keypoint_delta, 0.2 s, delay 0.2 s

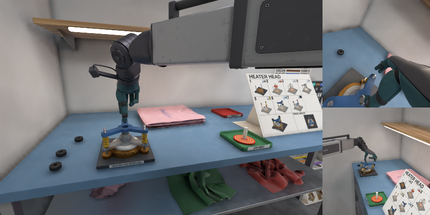R -127 166 504, 0 100 0, -26 0 96, 74, tips 15 3 122, 24 92 122, 6 92 123, -8 31 78, -18 32 70. Base. Camera 291, 1 26 96, 100 -2 0

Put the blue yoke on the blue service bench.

R500505501501501495499501504t500500500i500500500m500500500r500500500l500500501 B500500500
